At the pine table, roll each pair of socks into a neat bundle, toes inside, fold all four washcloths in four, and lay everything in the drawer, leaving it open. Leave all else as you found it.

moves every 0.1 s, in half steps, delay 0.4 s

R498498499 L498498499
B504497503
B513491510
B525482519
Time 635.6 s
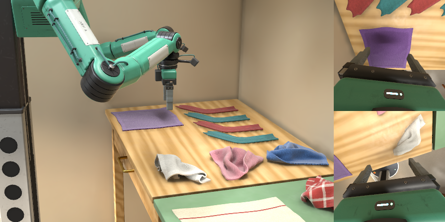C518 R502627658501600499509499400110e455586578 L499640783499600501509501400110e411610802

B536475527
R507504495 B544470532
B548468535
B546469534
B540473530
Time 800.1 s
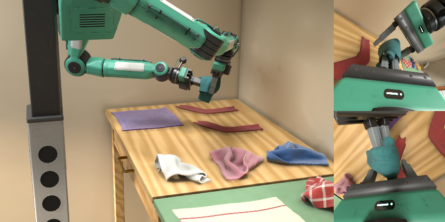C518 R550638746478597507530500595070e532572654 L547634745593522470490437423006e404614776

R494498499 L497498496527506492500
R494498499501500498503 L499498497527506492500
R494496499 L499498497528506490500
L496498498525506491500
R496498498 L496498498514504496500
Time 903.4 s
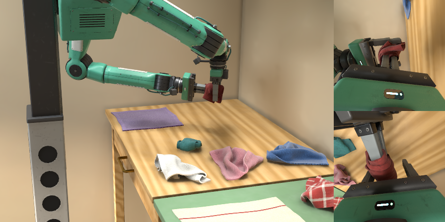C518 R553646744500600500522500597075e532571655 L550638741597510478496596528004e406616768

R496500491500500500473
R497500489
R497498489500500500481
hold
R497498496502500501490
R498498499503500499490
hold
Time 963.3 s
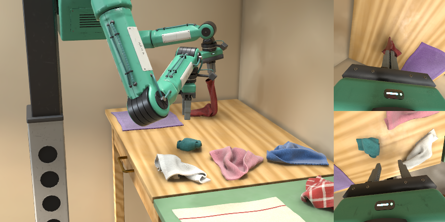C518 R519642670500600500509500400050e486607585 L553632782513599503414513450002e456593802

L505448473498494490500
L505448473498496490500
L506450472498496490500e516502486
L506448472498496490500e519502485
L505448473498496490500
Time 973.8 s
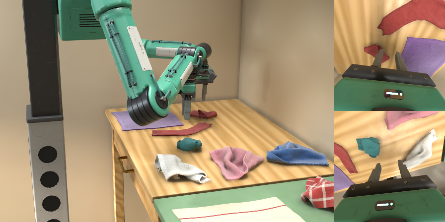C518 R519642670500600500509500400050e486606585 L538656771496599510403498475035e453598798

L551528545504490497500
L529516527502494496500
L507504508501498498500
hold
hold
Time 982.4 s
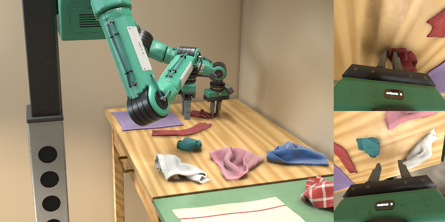C518 R519642670500600500509500400050e486606585 L557680791495599511408500461014e471595786

hold
hold
hold
L498502499500500500497
hold
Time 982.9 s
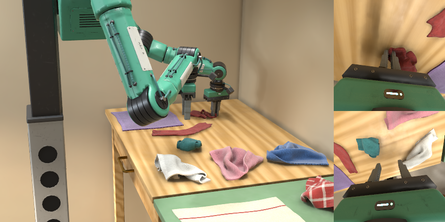C518 R519642670500600500509500400050e486606585 L557680791495599512408500461009e471595787

L498502499500500500503
hold
L497502501500500500497
hold
hold
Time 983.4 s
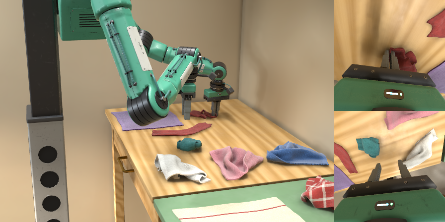C518 R519642670500600500509500400050e486606585 L557680791495599512408500461005e471595786

hold
hold
L498502499501500498504
hold
hold
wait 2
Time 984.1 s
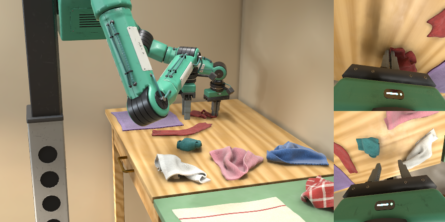C518 R519642670500600500509500400050e486606585 L557680791495599512408500461004e471595786

L497474496
L497446494
L497432494497500501500
L496432491
L496432491500498500500
L495432488501498498500
L495432488503498495500
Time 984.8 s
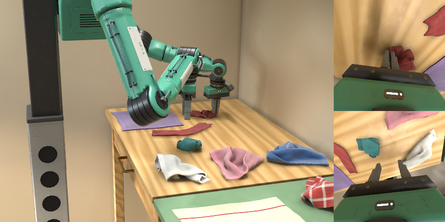C518 R519642670500600500509500400050e486607585 L557675791496599512408501461004e469595789

L492434485504500493500
L489436483505500491500
L487434482505498491500
L486436479504498493500
L484436478504498493500
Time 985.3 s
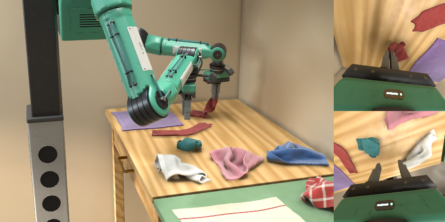C518 R519642670500600500509500400050e486606585 L556657788497599512409502460004e465593795

L483438477505498491500
L483438477505498491500
L483438477503498490500
L484440475501498489500
L480442474500496491500
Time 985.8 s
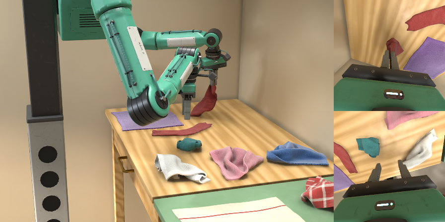C518 R519642670500600500509500400050e486606585 L553638782506598516410512459004e460592800

L478440473500496491500
L479442471499498488500
L477444470499498488500
L476444469501498489500
L474444468501498489500
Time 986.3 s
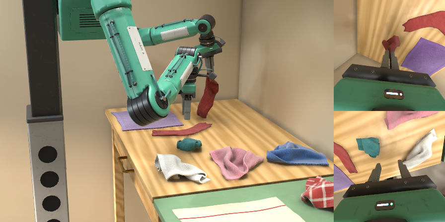C518 R519642670500600500509500400050e486606585 L548622776514597519412521457004e458592802

L474444468499496488500e506496501
L474448468498496490500e510484515
L483468480e510482515
Le506490506
L498498499500500500500
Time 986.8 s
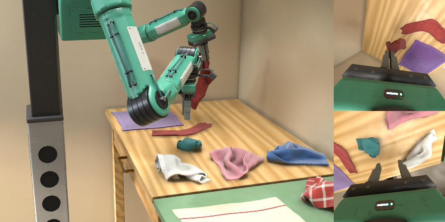C518 R519642670500600500509500400050e486607585 L543607767525595519416531455004e457592803

hold
hold
hold
hold
hold
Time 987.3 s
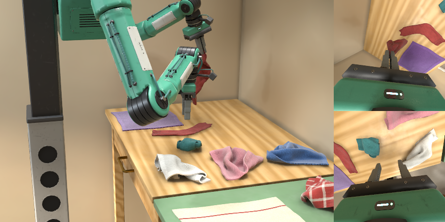C518 R519642670500600500509500400050e486606585 L540602764527594519418533454004e459589805

L498500499
hold
hold
hold
hold
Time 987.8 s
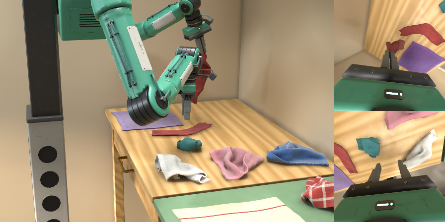C518 R519642670500600500509500400050e486606585 L540602764528594519418534454004e458589805

hold
hold
hold
hold
hold
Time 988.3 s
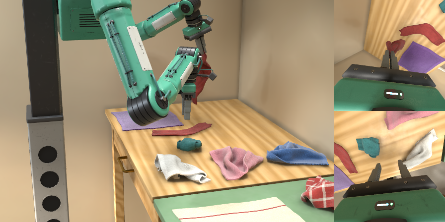C518 R519642670500600500509500400050e486606585 L540602764528594519418534454004e458589805

hold
hold
hold
hold
hold
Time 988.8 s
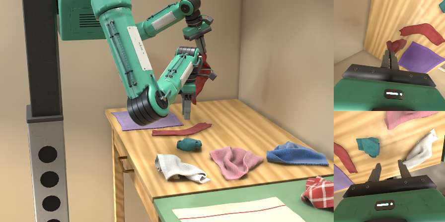C518 R519642670500600500509500400050e486606585 L540602764528594519418534454004e458589805

hold
hold
hold
hold
hold
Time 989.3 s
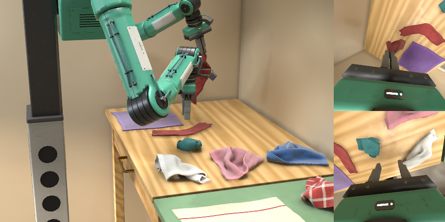C518 R519642670500600500509500400050e486606585 L540602764528594519418534454004e458589805

hold
hold
hold
hold
hold
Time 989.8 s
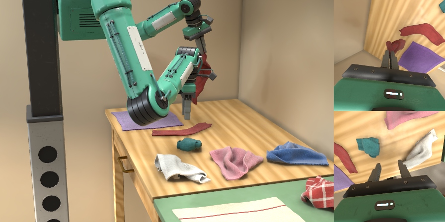C518 R519642670500600500509500400050e486606585 L540602764528594519418534454004e458589805

hold
hold
hold
hold
L480502483500506500500e500486518
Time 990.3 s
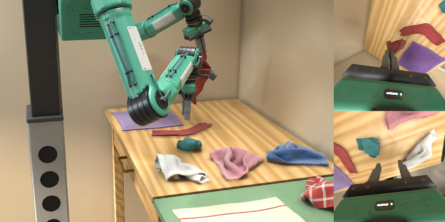C518 R519642670500600500509500400050e486606585 L540602764528594519418534454004e458589805

L461508466502512501500e498472533
L454510459504514502500e502464535
L455512460501514503500e505466530
L455512460500514504500e505474521
L455512460500514504500e508478515
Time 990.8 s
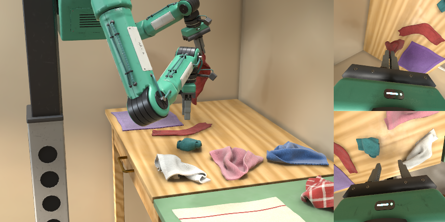C518 R519642670500600500509500400050e486607585 L536603760528594519416534458004e458587808

L454510462503512504500e505488507
L453512461503512504500
L454510459501514503500
L455510460501514503500e506500497
L453512461501514503500e512490502
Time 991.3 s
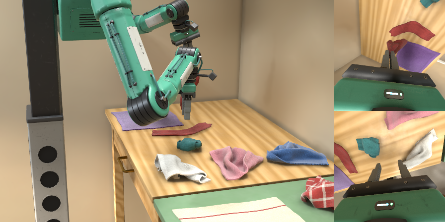C518 R519642670500600500509500400050e486607585 L526606751528595517411532468004e459581813

L451512460500512504500e513496498
L446510458499512506500e518494496
L441508453498512508500e529482497
L442508451496510507500e536476496
L441508453496510507500e538478493
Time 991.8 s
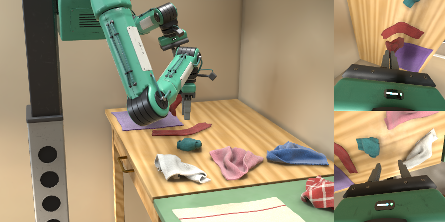C518 R519642670500600500509500400050e486607585 L513610739527595515406530481004e460581812

L446510458498512508500e528494485
L450510462496512507500e522496484
L461514470496510507500e523490492
L475516480497510505500e514492496
L497522494498508504500
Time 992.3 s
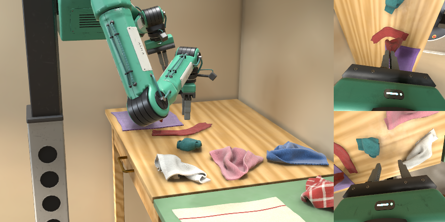C518 R519642670500600500509500400050e486607585 L498613727522597511403523490004e469577810

L515530506498504504500
L530538516
L540540519
L540542519499500502500
L536540517498500504500
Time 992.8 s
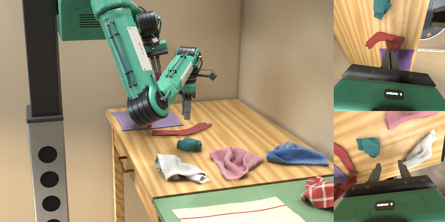C518 R519642670500600500509500400050e486607585 L495619723518598507402519497004e470576810

L535540519498500504500
L535540519498500504500e489504503
L535540519497498505500e488510501
L534538521497496505500
L533538522498496504500
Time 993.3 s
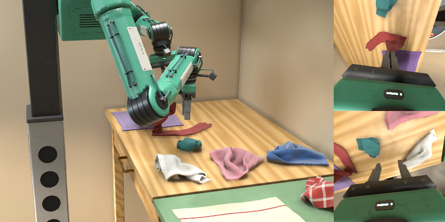C518 R519642670500600500509500400050e486607585 L505630728515599506401516496004e467575813

L533538522498494504500
L533538522498494504500
L534536525498494504500
L533536527498494504500
L530534525498494504500
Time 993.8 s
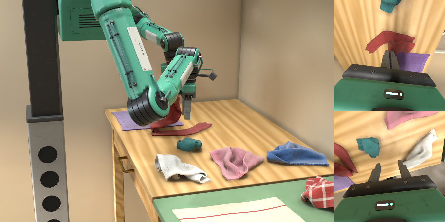C518 R519642670500600500509500400050e486607585 L515641735511599504401511493004e465576813

L518522514
hold
hold
hold
hold
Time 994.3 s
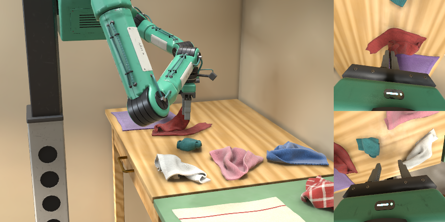C518 R519642670500600500509500400050e486607585 L523651741507600503401507487004e465577812

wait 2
L510508498500498500500
L520516497
L525520495501496503500
L524518497
L525516500500496500500
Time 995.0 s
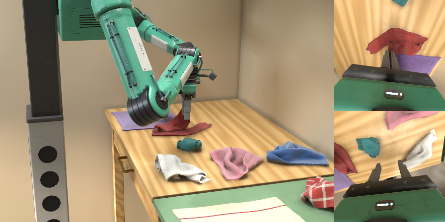C518 R519642670500600500509500400050e486607585 L523651741507600503401508487004e466578812

L524516501500496500500
L523516503502494501500
L525514504502494501500
L527514505502494501500
L527512505502494501500
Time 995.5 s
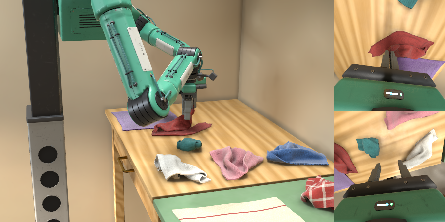C518 R519642670500600500509500400050e486607585 L531656741506600503402506484004e469580807

L526512507502494501500
L528512508502494501500
L528510508502494501500
L526508507502494501500
L516504504
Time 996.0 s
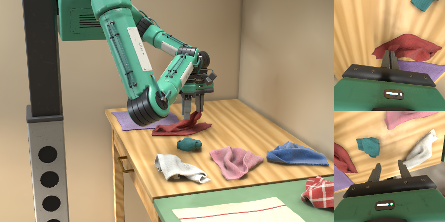C518 R519642670500600500509500400050e486607585 L538660742504600505402505479004e473581803

L504500500500498500500
hold
hold
L497498501
hold
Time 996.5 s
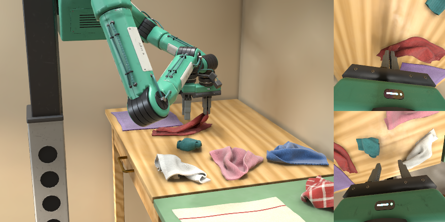C518 R519642670500600500509500400050e486607585 L544663744503600506403504474004e476582800

L496498503
hold
hold
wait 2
L490492515497492501500
L480484533497482501500
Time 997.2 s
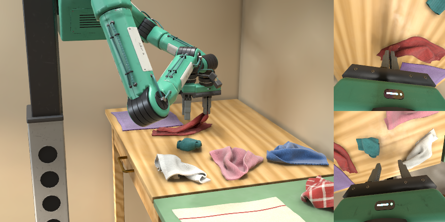C518 R519642670500600500509500400050e486607585 L544663744503600506404504474004e476582800

L477486540497480501500
L479492536495480502500
L485498533495480502500
L489504528497480501500e485494515
L492512528499480502500
L495520527497482501500
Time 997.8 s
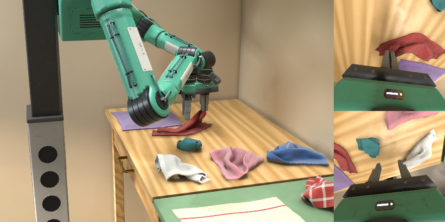C518 R519642670500600500509500400050e486607585 L540661751502600504407503463004e470581806

L496530525497482501500
L499536524497480501500
L502544522498480499500
L503548520498484499500
L503530511500490500500
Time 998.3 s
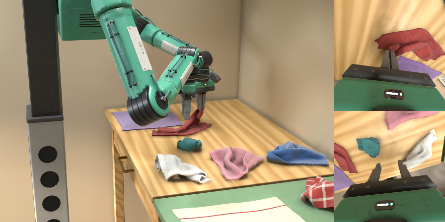C518 R519642670500600500509500400050e486607585 L538664758500600501415501447004e466581809

L501508503
hold
hold
hold
hold
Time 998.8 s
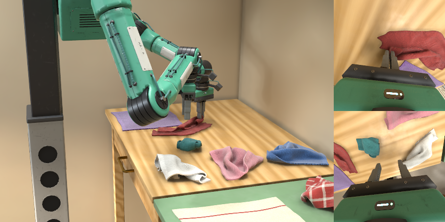C518 R519642670500600500509500400050e486607585 L539674763500600500424500436004e464584806

L499498497
hold
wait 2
Le495510493
Le480530483
L498498499e469546472
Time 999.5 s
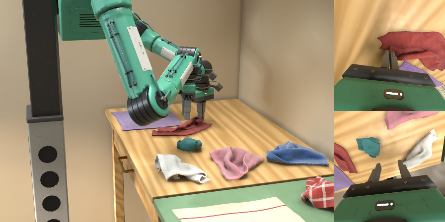C518 R519642670500600500509500400050e486607585 L539674763500600500423500436004e465584806

L500498500e467550464
Le467548460
Le469546456
Le471546453
L499498502e472544447
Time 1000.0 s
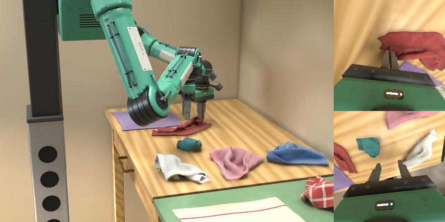C518 R519642670500600500509500400050e486607585 L539674763500600500423500436004e461590803

Le474542443
Le478538439
Le482536436
L498498499501498498500e487526448
Le494514472
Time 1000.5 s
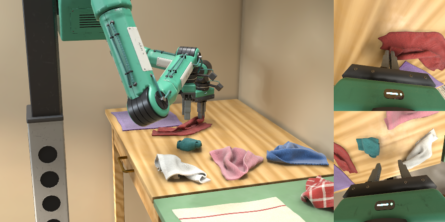C518 R519642670500600500509500400050e486607585 L539674763499600499423499436004e451605788

hold
L499498502
hold
hold
L498498499500500500511
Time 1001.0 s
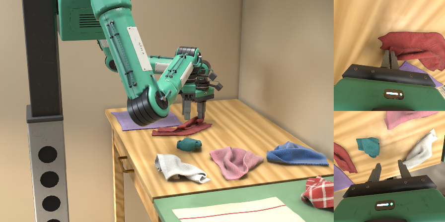C518 R519642670500600500509500400050e486607585 L539674763500600500424500435004e447610778

hold
hold
hold
L498498499500500500515
hold
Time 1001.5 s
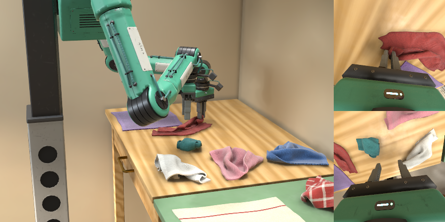C518 R519642670500600500509500400050e486607585 L539674763500600500424500435015e447610778

hold
hold
L499494502500496500507
L498484504500490500500
L498462508500482500503
L499434515500476500500
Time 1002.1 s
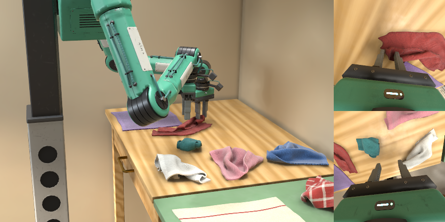C518 R519642670500600500509500400050e486607585 L539674763500600500424500435030e447610778

L498432517500478500500
L497462510
hold
hold
hold
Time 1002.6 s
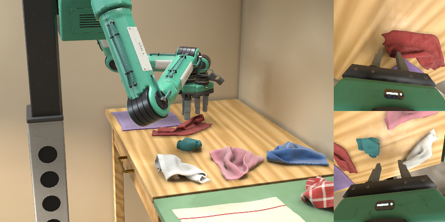C518 R519642670500600500509500400050e486607585 L539664765500600500434500425040e447610780

hold
R492500514500486500500 L501486514500488500503
R488500527500474500503 L506472528500474500505
R486502535500470500500 L507468533501468498500
R486502535500470500500 L505470532500470500500
R485504537500470500500 L503472533500470500500
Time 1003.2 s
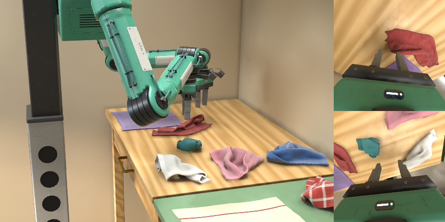C518 R519642671500600500513500401050e487607585 L539661767500600500438500421043e447610780

R485506537501470498500 L501472532500470500504
R485508537502468501500 L499474531500468500500
R487506538502468501503e526496527 L497476530500468500503
R486508540500470500500 L494480528502470501500
R485510542500470500500 L493482530502470501504
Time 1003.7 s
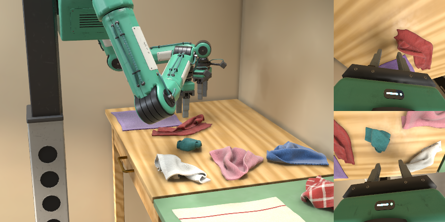C518 R515643681500600500540499408053e492607593 L541653776500600500464500407049e448609780

R482510543502470501500 L491482529500470500500
R485510542502470501503 L489482528500470500504
R484512543500470500500 L489484528500470500500
R484512543500470500500 L491486529500470500504
R483512545500470500500 L491488529500470500500
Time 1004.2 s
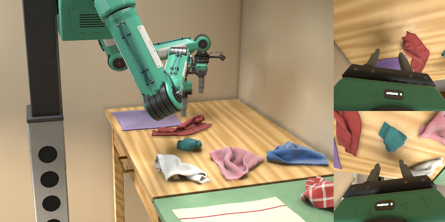C518 R511646692500600500565500424056e497607601 L540648784500600500492500400056e448609780

R485514546502470501500 L490490527500470500500
R485516546502470501500 L492492519500478500500
R484518548500470500500 L494494511502486501500
R484520548500470500500
R483522550502468501500
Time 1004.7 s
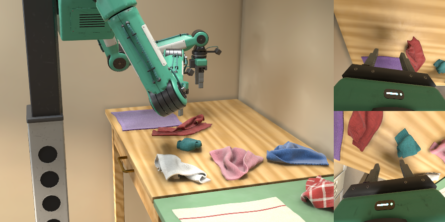C518 R507649703500600499582499443059e501607610 L538645792500600500518500402064e447610780

R482524551502470501500
R481528553500470500500
R481530553500470500500
R483530554502470501500
R484530555502470501500
